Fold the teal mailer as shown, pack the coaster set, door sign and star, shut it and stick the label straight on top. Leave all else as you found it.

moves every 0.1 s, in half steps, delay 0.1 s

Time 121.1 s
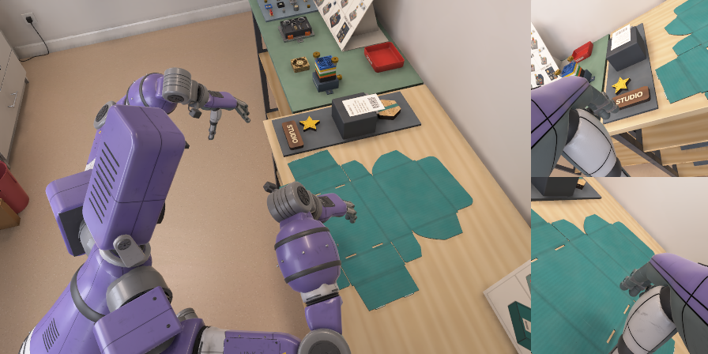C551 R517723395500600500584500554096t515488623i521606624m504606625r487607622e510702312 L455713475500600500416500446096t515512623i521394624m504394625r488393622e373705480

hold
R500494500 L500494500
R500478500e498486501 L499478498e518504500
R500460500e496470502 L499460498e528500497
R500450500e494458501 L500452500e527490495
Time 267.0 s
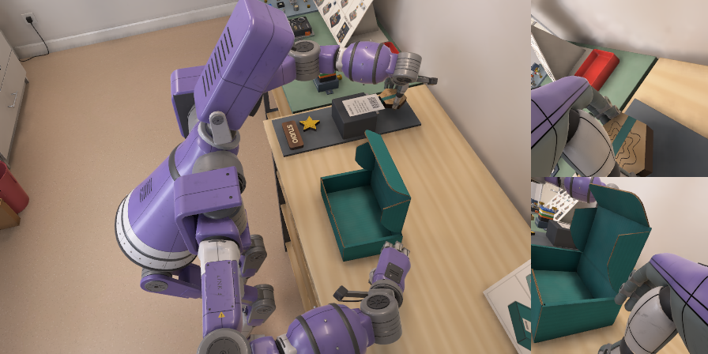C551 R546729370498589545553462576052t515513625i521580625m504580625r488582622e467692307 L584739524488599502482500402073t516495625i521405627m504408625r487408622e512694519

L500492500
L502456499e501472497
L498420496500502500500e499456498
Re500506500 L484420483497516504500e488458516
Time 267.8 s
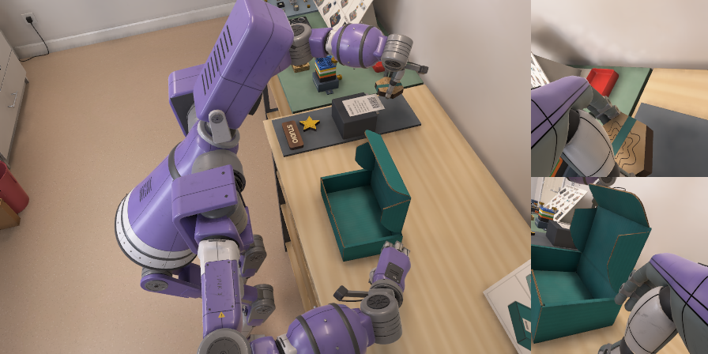C551 R546729370498589546553462576052t515513625i521580625m504580625r488582622e467692307 L578723518486599503462498407073t515495624i521405627m504408625r488408621e508684526

L437500441492560511500e458490545
L439504440492560511500e463500538
L439502440492560511500e469502530
L438502438492562511500e471504527
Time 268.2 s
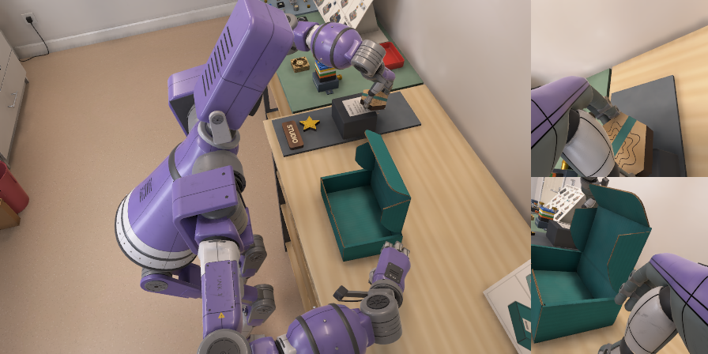C551 R546729370498589546553462576052t515513625i521580625m504580625r488581622e467693307 L563723504481598506423489437073t515495624i521405627m504408625r488408621e499681536

L439502440490560510500t501483499i499500500e474504523
L438502438490562512500
L439500440492560511500
L439502440492560511500
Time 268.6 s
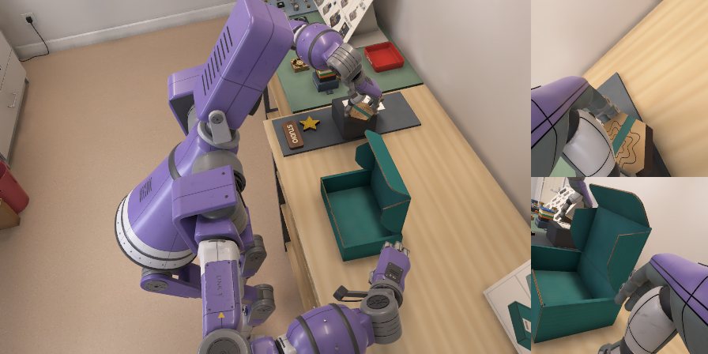C551 R546729370498589546553462576052t515513625i521580625m504580625r488581622e467692307 L549724491477597511405480477073t516494624i521404627m504408626r488408621e493682541

L439502440491560509500
L438502438491560509500
L436502439492560511500
L438500438492560511500t498484499i500502500r500504501
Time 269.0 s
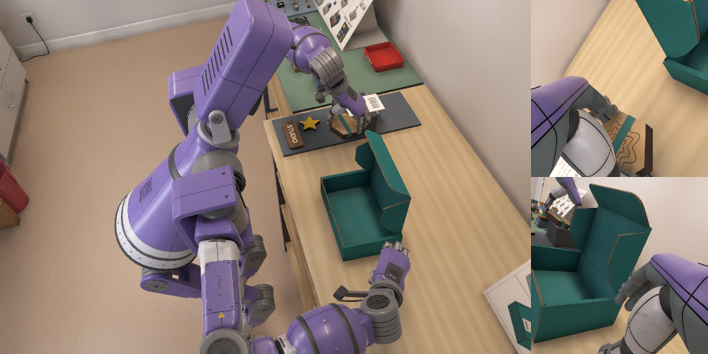C551 R546729370498589545553462576052t515513625i521580625m504580625r488581622e467692307 L536724479477596516406474521073t516494624i521404627m504408626r488408621e491684543

L439502437490562512500
L447502435490562512500
L458502429490556507500
L471504416492530493500i500501500r500502500
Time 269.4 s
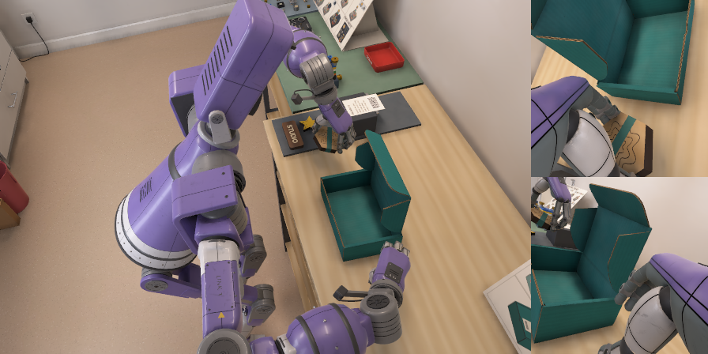C551 R546729370498589545553463576052t515513625i521580625m504580625r488581622e467692307 L524724466478595521427470561073t515494624i521405627m504408626r488408622e493685541

L486506406491502480500
L499506396489488472500
L511506397488486473500e561488427
L520508401488486473500e558492417
